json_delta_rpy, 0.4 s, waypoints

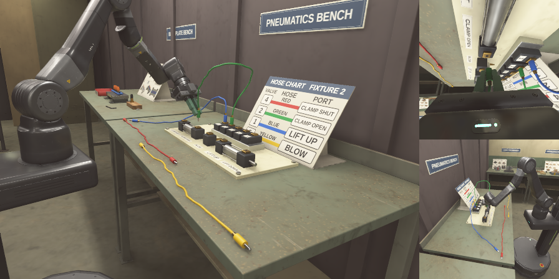R 612 -55 121, 7 -65 -76, 99 10 0, 13. Base. Camera -108 -986 356, 62 73 -29, 77 -64 3

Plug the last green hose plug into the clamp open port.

{"arm": {"position": {"x": -4.3, "y": 0.7, "z": -10.4}, "rotation": {"roll": 0.4, "pitch": 0.0, "yaw": 0.0}, "grip": 0.00}, "base": {"forward": -0.1, "left": 0.1, "turn_left": 0.0}}
